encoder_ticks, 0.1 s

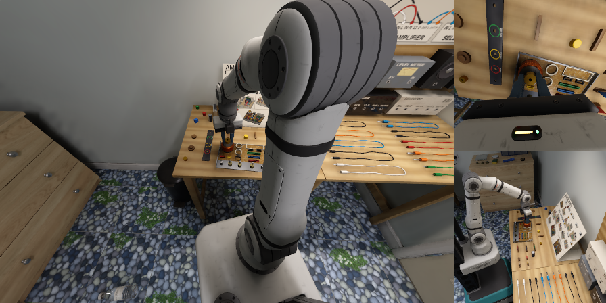R joints -2 7 121 0 52 3, 459 16 66, 0 1 -100, -1 -100 -1, 24. Torso joints 305. Base. Head -14 50. Camera -2 132 552, 62 -15 -77, -24 -97 0
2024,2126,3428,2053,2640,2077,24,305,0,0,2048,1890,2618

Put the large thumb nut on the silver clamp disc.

2021,2127,3427,2047,2642,2147,15,305,0,0,2048,1890,2618
